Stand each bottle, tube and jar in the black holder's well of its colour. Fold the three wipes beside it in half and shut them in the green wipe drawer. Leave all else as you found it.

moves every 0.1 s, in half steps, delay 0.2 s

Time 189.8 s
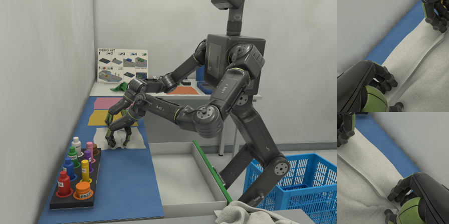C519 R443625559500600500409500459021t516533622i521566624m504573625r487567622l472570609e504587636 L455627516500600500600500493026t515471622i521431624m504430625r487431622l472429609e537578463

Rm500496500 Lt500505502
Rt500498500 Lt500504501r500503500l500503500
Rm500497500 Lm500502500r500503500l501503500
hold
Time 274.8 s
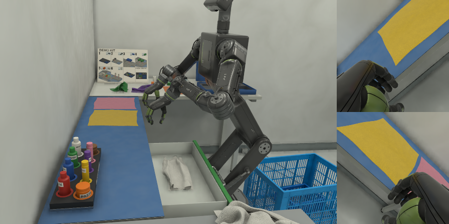C519 R479619635500600500404500471031t515524625i521570625m504570625r488570622l472572609e518590716 L490622573500600499600500505031t515476625i521430625m504430626r487430622l473428609e555578508

R444486494 L441486514
R442486493 L438486515
R440488493 L438486515
R440492493 L436488515
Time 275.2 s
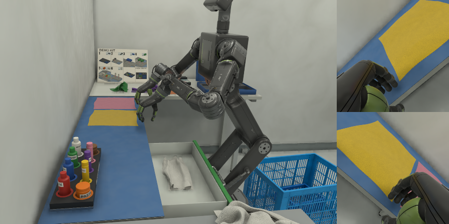C519 R468617634500600500404500471032t515523625i521570625m504571625r488571622l472573609e513588713 L478619575501600500600499505032t515477625i521430625m504430626r487429622l473427609e546579513

R440494491500502502500 L435490512e454492525
R438498490e472486479 L436494508500502500500
R438500490500502500500 L436498506500504502500
R442500491500502500500 L436500506
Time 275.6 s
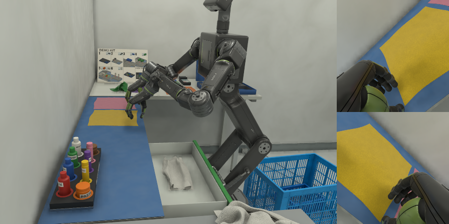C519 R454616632500600500404500471033t515523625i521570625m504571625r488571622l472573609e507586708 L464617578501600500600499505032t515477625i521430625m504430626r487429622l473427609e536579519

R444500492500502502500 L437500504501502502500
R446500492500502502500 L441500504502504500500
R453500492 L445500505
R458506493500502500500 L451502504500502502500
